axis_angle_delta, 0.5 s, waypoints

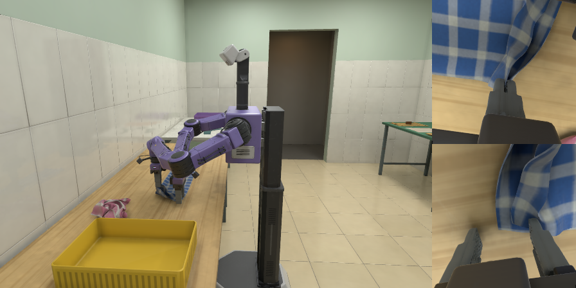R 355 178 18, 0 -1 -100, 1 -100 1, 61. L 478 129 70, 0 0 -100, -1 100 0, 2. Base. Camera 69 1448 616, 8 -97 -24, -100 -8 -1

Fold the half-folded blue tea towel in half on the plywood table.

right position: -0.1 -0.5 -0.1; rotation: 1.00 -0.07 0.00 1.6
left position: 0.1 1.1 -1.0; gripper: 0.0
